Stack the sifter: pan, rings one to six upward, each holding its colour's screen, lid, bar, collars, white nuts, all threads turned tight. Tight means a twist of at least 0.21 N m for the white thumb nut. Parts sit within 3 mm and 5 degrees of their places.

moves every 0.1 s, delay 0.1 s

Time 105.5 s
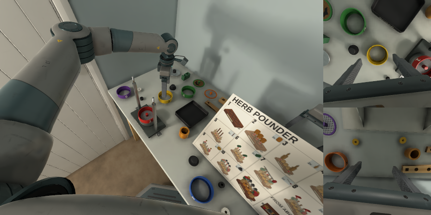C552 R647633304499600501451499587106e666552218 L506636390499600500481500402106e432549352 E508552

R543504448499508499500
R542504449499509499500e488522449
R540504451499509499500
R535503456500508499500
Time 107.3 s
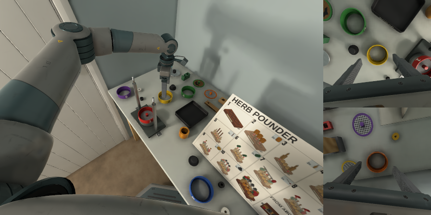C552 R673637273500600500467500595106e658563189 L506636390499600500481500402106e432549352 E508552

L498499499
hold
hold
R500511499 L498513498
R501524500e502501505 L498526498
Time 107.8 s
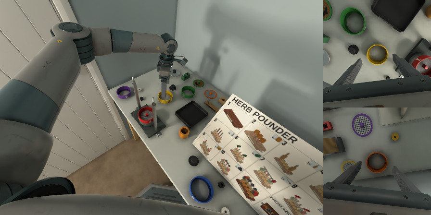C552 R672637273500600500467500594106e658563189 L506636390499600500481500402106e432550352 E508552

R501534500e503501508 L498537497
R500534500e503501509 L499536499
R499528499 L499529499
R499520498 L499521499
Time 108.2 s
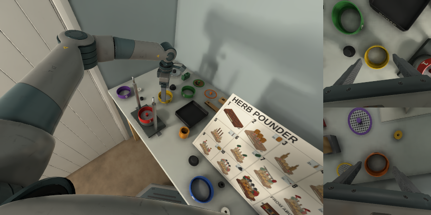C552 R673648274500600499467500594106e659563191 L506648390499600500481500402106e433557352 E508552

R499510498 L499511498
R499504499
L499500499
R499499500500500500479 L499499499500500500479
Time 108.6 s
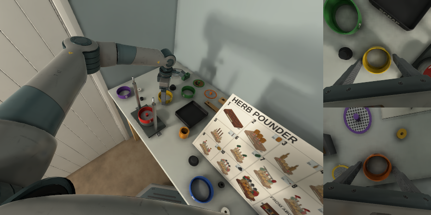C552 R673652273500600500467500594106e659563192 L506652390499600500481500402106e434559352 E508552

hold
R499498499
hold
R499498499500500500495
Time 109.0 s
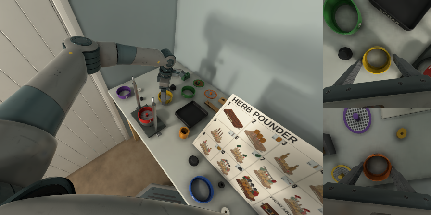C552 R673653273500600500467500595089e659563192 L506653390499600500481500402105e434559352 E508552

hold
hold
hold
R499483499501500499500 L499487500500500499495
R498467500 L498473500
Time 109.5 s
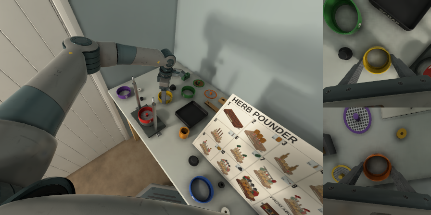C552 R673652273500600500467500594088e659563192 L506652390499600500481500402089e434558352 E508552

R495449503501499499500e498501495 L495458502
R491441508500498500500e502499505 L491450503
R482442519500496500500e507494518 L486447507
R473449529499494500500e512487531 L481448510
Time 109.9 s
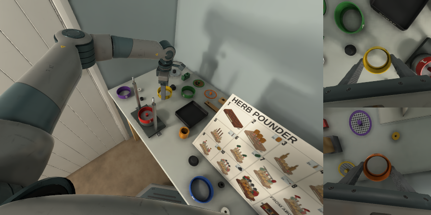C552 R671635276500600501466499594088e659563191 L504638391500600500481500402089e429549352 E508552

R465462539499492500500e514484540 L476451514
R460473545499491500500e515480549 L471456517
R457481549500490500500 L465468520
R455486550500490500500 L462483521
